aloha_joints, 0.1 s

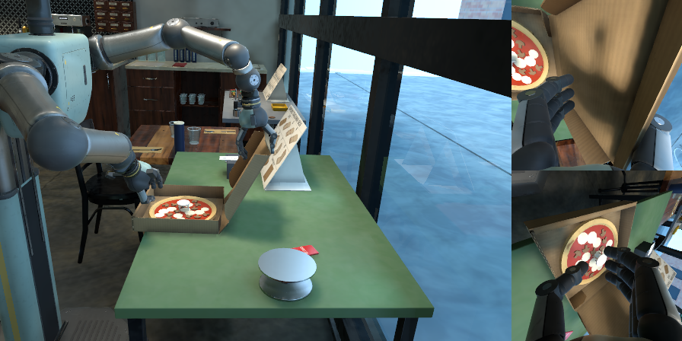R joints 76 59 -114 141 -21 -30 58, 343 -44 920, 25 63 -74, 2 76 65, 24, tips 0 -22 145, 23 19 146, 0 20 147, -23 20 146. L joints 108 0 -118 60 -69 21 -32, 680 17 1041, 17 -1 -99, 98 -6 17, 69, tips 0 44 145, 23 -42 147, 0 -43 147, -23 -43 147. Torso joints 775. Base. Camera 564 -1242 1459, 8 93 -36, 100 -7 4
[1.892, 0.005, -2.053, 1.043, -1.203, 0.373, -0.562, 0.55, 0.000, 0.044, 0.145, 0.023, -0.042, 0.147, 0.000, -0.043, 0.147, -0.023, -0.043, 0.147, 1.321, 1.027, -1.992, 2.466, -0.371, -0.525, 1.009, 0.19, 0.000, -0.022, 0.145, 0.023, 0.019, 0.146, 0.000, 0.020, 0.147, -0.023, 0.020, 0.146, 0.775, 0.000, 0.000, 0.000]

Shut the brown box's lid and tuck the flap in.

[1.894, 0.004, -2.053, 1.044, -1.204, 0.372, -0.561, 0.54, 0.000, 0.044, 0.145, 0.023, -0.043, 0.147, 0.000, -0.043, 0.147, -0.023, -0.043, 0.147, 1.128, 1.020, -2.035, 2.471, -0.144, -0.548, 0.837, 0.19, 0.000, -0.022, 0.145, 0.023, 0.020, 0.146, 0.000, 0.020, 0.147, -0.023, 0.020, 0.147, 0.774, 0.000, 0.000, 0.000]
